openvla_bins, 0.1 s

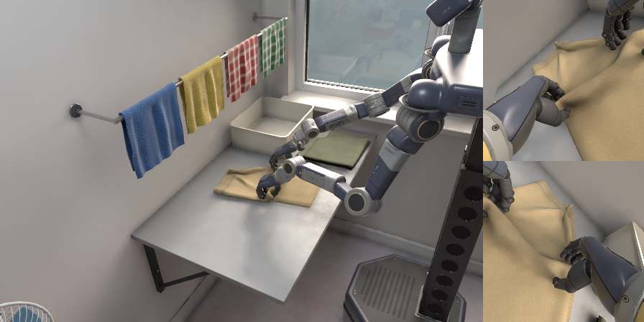R 184 37 1767, 3 86 52, -98 -9 20, 46, tips 15 16 124, 21 77 126, 4 77 126, -13 75 122, -27 77 109. L 122 142 1622, 7 79 61, 85 28 -45, 14, tips 16 -37 122, 20 -64 124, 4 -68 124, -12 -67 122, -28 -67 109. Base. Camera 1808, -7 -83 -56

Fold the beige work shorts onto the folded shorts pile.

128 128 128 128 128 128 26 129 138 124 128 123 127 128 125 127 128 128 128 128 128 128 128 128 128 128 128 128 90 128 132 128 128 125 128 128 126 128 128 125 128 128 125 128 128 128 128
